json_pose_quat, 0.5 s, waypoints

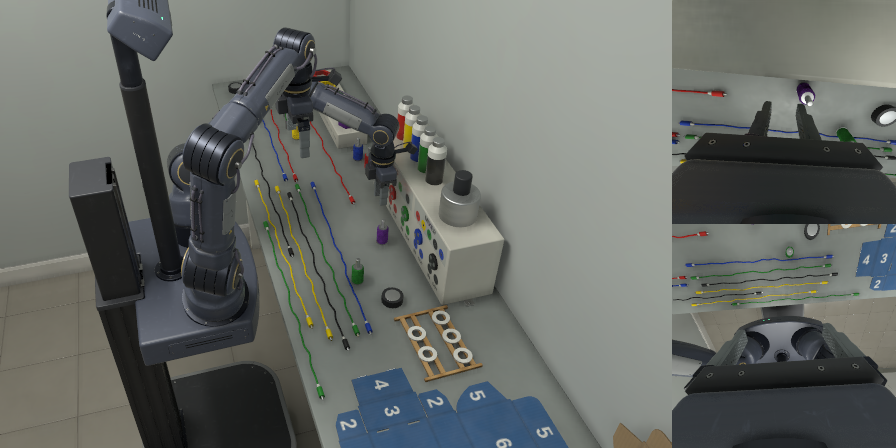R 306 -41 471, 0 0 -100, 0 -100 0, 110. L 575 105 133, 0 0 -100, -1 -100 0, 35. Base. Camera 19 -1293 1301, 22 73 -65, 96 -29 0
{"right": {"position": [0.306, -0.041, 0.471], "rotation": [0.001, 1.000, 0.000, -0.001], "gripper": 0.110}, "left": {"position": [0.575, 0.105, 0.133], "rotation": [0.001, -1.000, 0.005, 0.000], "gripper": 0.035}, "base": [0.000, 0.000, 0.000]}

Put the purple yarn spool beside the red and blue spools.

{"left": {"position": [0.567, 0.056, 0.120], "rotation": [0.000, -1.000, 0.005, 0.000]}}
